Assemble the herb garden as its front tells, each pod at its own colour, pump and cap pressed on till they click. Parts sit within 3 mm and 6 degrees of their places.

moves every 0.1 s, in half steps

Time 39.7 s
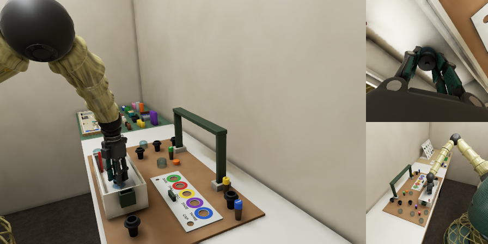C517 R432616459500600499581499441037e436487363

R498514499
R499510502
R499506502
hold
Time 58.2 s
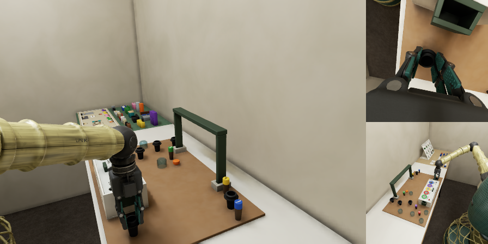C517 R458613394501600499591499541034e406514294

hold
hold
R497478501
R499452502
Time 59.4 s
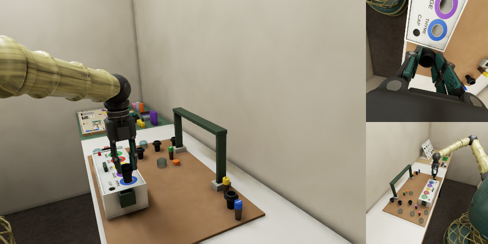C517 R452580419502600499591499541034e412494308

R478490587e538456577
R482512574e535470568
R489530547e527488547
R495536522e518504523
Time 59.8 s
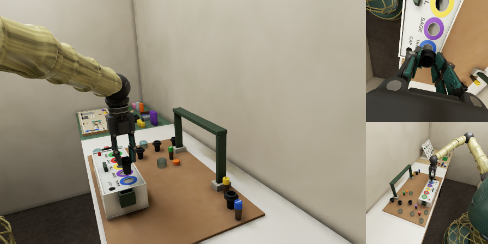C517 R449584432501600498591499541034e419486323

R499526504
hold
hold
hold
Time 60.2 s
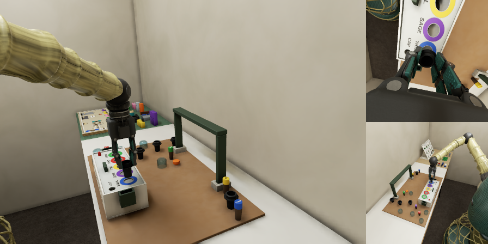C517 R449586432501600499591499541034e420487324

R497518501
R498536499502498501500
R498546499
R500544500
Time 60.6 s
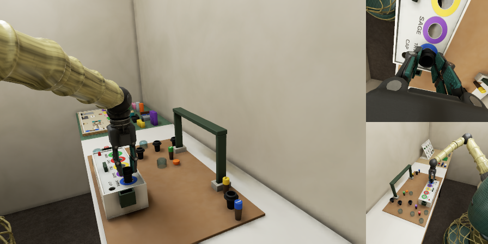C517 R449594432501600500591499542034e422489325

R499538502e511516506
R497530501
R498524499
R500514500
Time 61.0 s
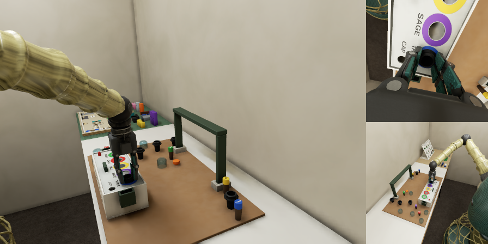C517 R449600432501600500591499542034e424492326

R499508502
R497502501500500500511
hold
hold
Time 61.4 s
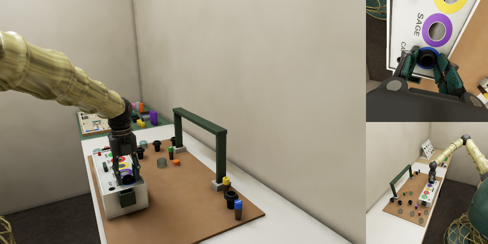C517 R449600432501600500591499542045e424492327

R499500502
R499500502
hold
hold
R500476500
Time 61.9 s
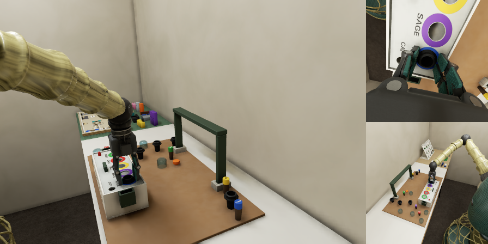C517 R449601432501600500591499542045e424492327

R504452499500500500513
R526440498e486488485
R552446494e491494489
R581472490e502502501
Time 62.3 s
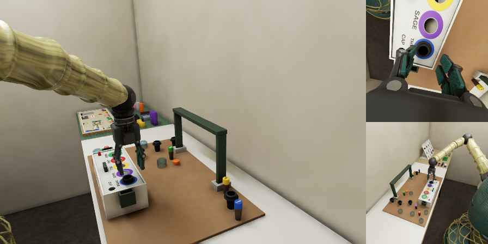C517 R454589431501600500591499542058e421490324

R597498487e511508512
R604512485e517512520
R605514486e519512525
R605514488e522516528
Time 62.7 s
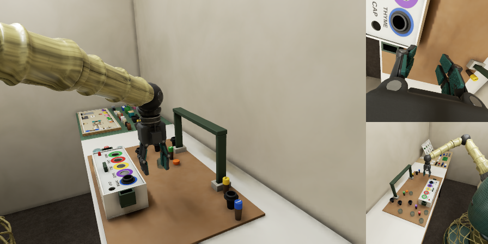C517 R476590428500600500591500542058e424492328

R603514487e522514530
R604514485e523516533
R605512486e526518538
R605514486e526520542
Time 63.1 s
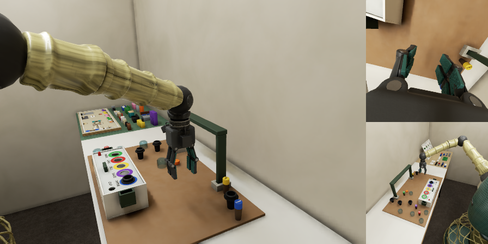C517 R499593425500600500591500542058e430496335

R605514486e528522545
R605514488e528526549
R603514487e529528553
R597516487e527530553
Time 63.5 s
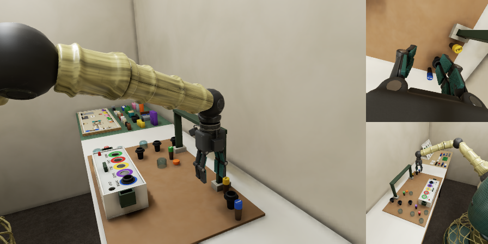C517 R522596421500600500591500542058e436501346

R583520489e526532550
R557528493e519528538
R528534498e512524521
R509522499e508514509
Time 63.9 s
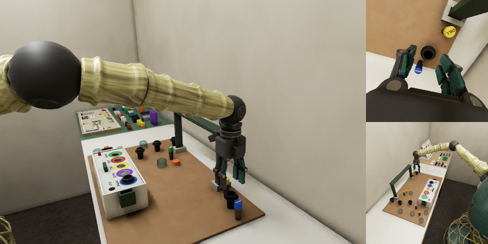C517 R535601419501600500591499542058e440507354

R500508500e501502503
hold
hold
hold
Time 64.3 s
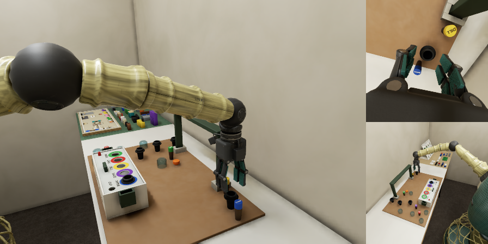C517 R535602419501600500591499542058e440508355

hold
R499516502
R499534502499500497500
R499540502
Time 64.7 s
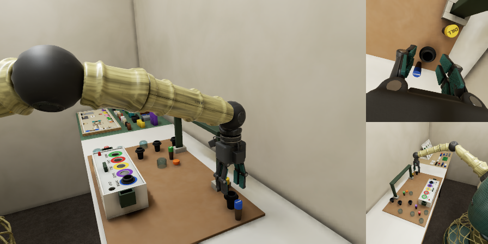C517 R535606419502600500591498542058e441509355

R499532502e506520502
R500522500
R500516500
R497508501
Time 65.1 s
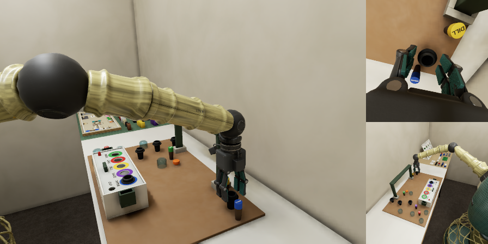C517 R535612419502600500591498542058e442512356

hold
hold
R498498499500500500475
hold
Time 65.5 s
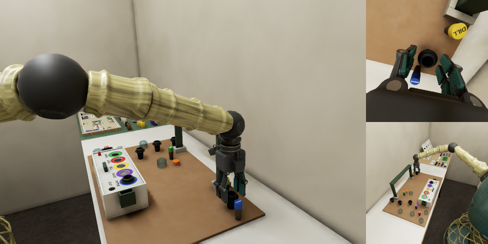C517 R535612419502600500591498542054e442512356

hold
R499498502
hold
hold
hold
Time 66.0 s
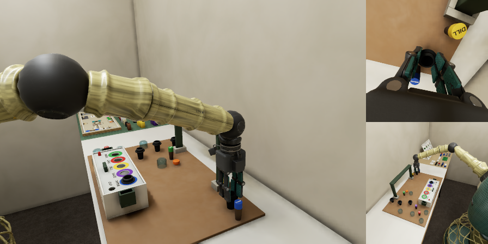C517 R535612419502600500591498542034e442512356

R497476501
R495452503
R479428508
R458418512e481456469
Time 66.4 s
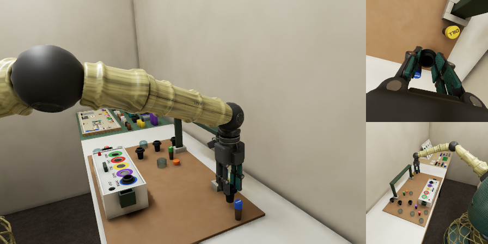C517 R533604420502600500591498542035e440507354

R433432520
R412456524
R402472529
R398478530e475470460
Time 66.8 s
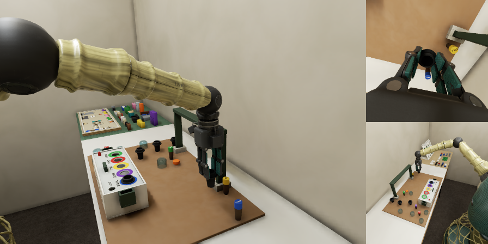C517 R516593425503600500591497542035e434497345

R396480529e478474465
R396482529e478476470
R396482529e481476475
R398482530e481476479
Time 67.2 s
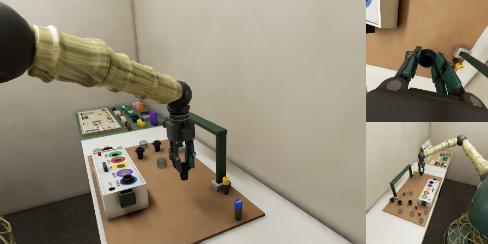C517 R494589431503600500591497542035e429492338

R398482530e483478482
R396484529e485480487
R396482529e486478491
R395482531e487478494
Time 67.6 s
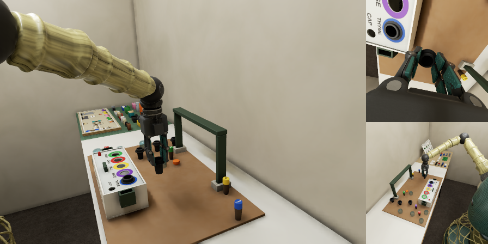C517 R472586438503600500591498542035e426487335

R397482532e489478501
R400482531e491476503
R403486528e493478508
R414492525e496480511
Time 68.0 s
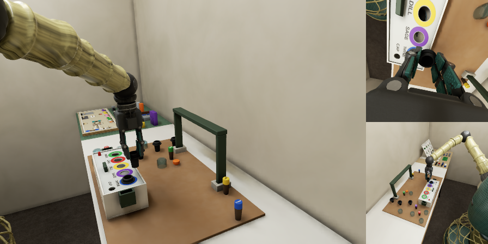C517 R451582444503600500591498542035e424481335

R439510518e502492513
R467526510e508506513
R488524505e506506506
Re502502501
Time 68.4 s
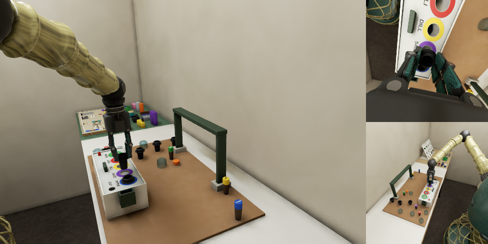C517 R442586446502600499591498542035e424481338

hold
hold
R500518500
R501536498
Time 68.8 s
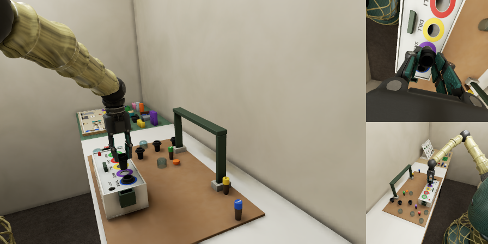C517 R442587446502600500591498542035e425481338

R498546499
R497544501e514520509
R497538501
R498530499
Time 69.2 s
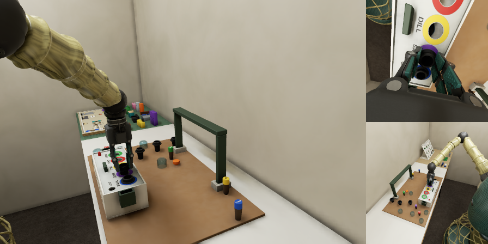C517 R442596446502600499591499542035e428485341

R500522500
R499514502
R499508502
R497504501502502501510
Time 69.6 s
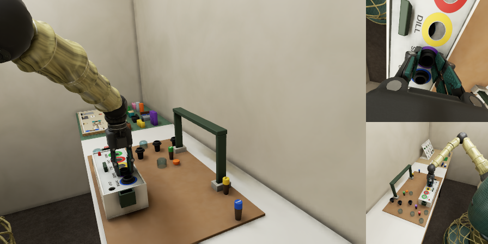C517 R442600446502600499591499542035e429486342

hold
R500500500500500500500
hold
hold
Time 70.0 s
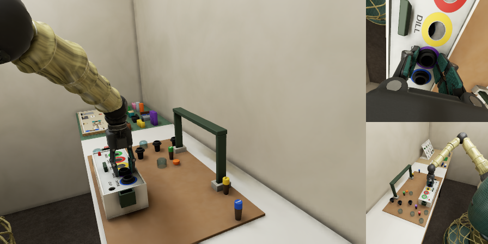C517 R442600446502600500591499541045e429486342

hold
hold
R498476499
R498452506500500500513
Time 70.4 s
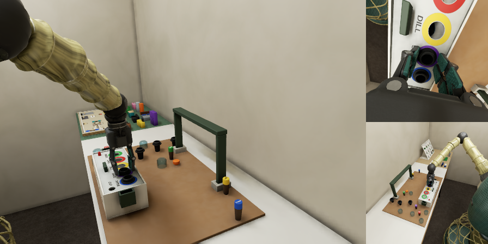C517 R442597446501600500591499541045e428485341

R499440529e495478515
R501448557e505472544
R501474587e520478582
R502502604e529488606
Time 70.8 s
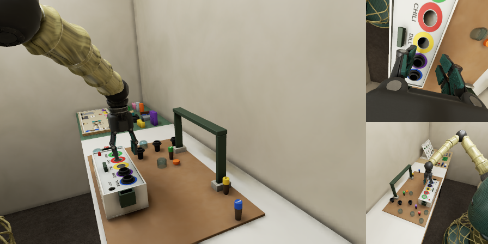C517 R442589460502600500591499541058e429480350

R501516608e528496614
R501516608e523500612
R501514608e521508612
R503514608e516510606
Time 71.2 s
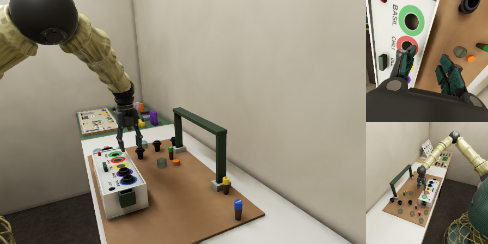C517 R443592483501600499591499541058e434480374

R503516608e512514605
R503518608e510520606
R501516608e505520602
R502516606e501522601
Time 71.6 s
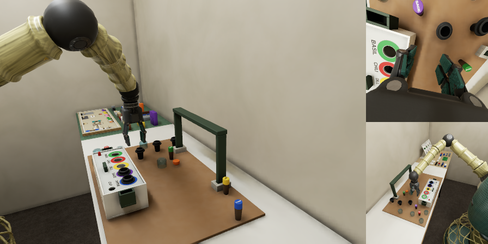C517 R443595506501600499591499541058e436483398

R501518601e499526594
R503520589e498528584
R502530559
R501534530
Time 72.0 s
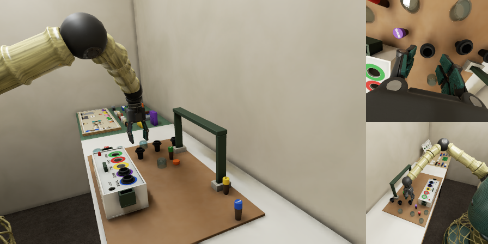C517 R444601523501600499591499541058e436489415

R501522509
hold
R501500498
hold
hold
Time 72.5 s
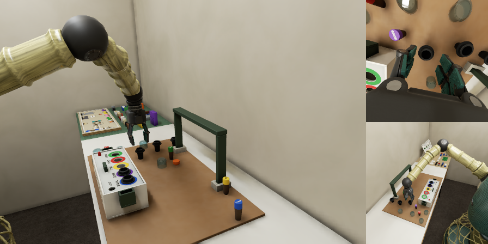C517 R444602523502600500591498541058e436490417

hold
hold
R501500498
hold
hold
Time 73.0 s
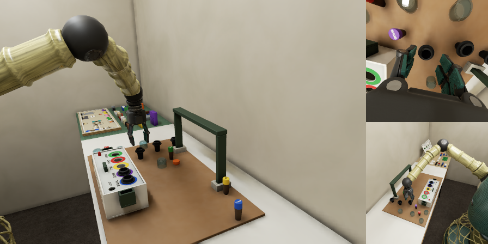C517 R444603523502600500591498541058e436490417

hold
R496518501
R494536500
R496542499e506524508
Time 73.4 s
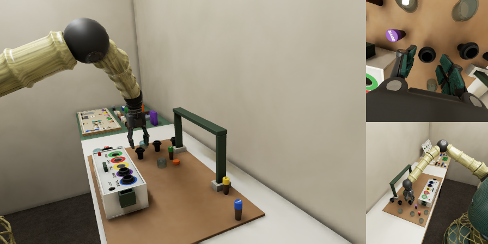C517 R444608523502600500591499541058e436492418

R500534500e506522506
R498524499e504516506
R497516501
hold
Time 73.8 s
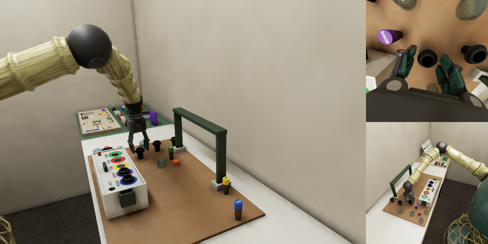C517 R443613523502600500591499541058e437495419

hold
R500498500500500500475
hold
hold
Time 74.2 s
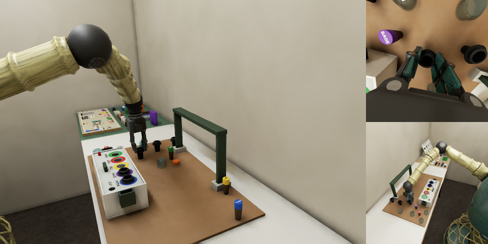C517 R443612523502600500591499541034e437495419

hold
hold
hold
R498480499
R499454497
